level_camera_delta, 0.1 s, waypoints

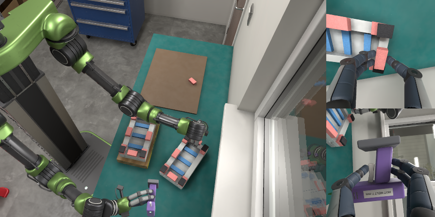R -46 1068 244, 95 0 30, 0 -100 0, 47, tips 0 -35 146, 12 31 147, -12 28 147. L 190 1200 566, 0 100 0, 53 0 85, 21, tips 0 20 145, 12 -18 147, -12 -20 147. Base. Camera 1302, 1 84 54, 100 -1 0

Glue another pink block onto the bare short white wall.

R499500499500501500484t500505500i500497499m500497500 L500500500500500500496t500498499i500502500m500502500 B500500500
